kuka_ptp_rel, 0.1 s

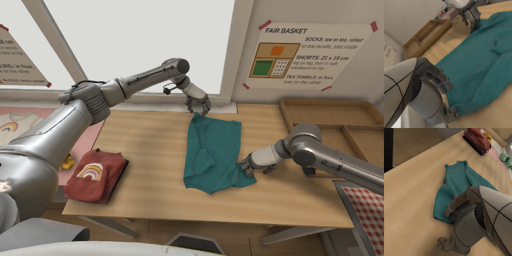R joints 31 61 -55 127 74 -63 -36, 440 -204 861, 2 -14 -99, -13 98 -14, 42, tips 14 22 134, 25 79 136, 7 80 135, -11 81 131. L joints 60 33 -57 72 100 -66 -60, 690 70 904, 0 -4 -100, 13 99 -4, 40, tips 14 -22 134, 25 -78 135, 7 -78 135, -11 -79 131. Torso joints 802. Base. Head 9 52. Camera 131 11 1494, 61 9 -79, 15 -99 0

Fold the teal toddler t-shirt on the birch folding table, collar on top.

R: GRIP(42.0)
L: PTP_REL {A1 -0.33, A2 -0.12, A3 0.01, A4 -0.40, A5 -0.07, A6 0.09, A7 -0.55}
L: GRIP(39.7)
